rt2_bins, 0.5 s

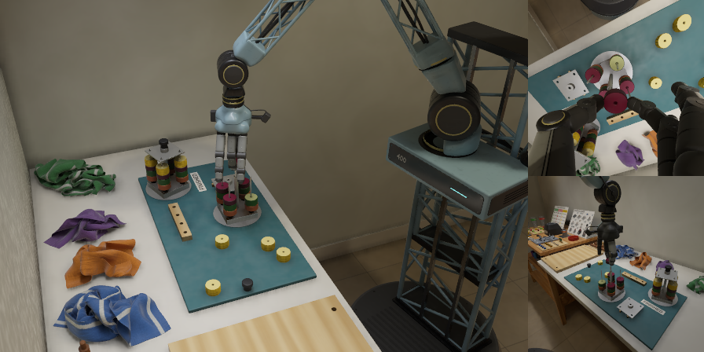R 545 -354 219, 1 1 -100, 63 77 2, 34, tips 0 -31 176, 30 95 177, 0 27 178, -30 98 175. Camera 1274 897 1104, -46 -70 -55, -83 55 0

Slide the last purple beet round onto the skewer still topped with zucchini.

0 107 150 113 128 128 110 222 128 128 128 128 128 128 128 128 128 128 127 129
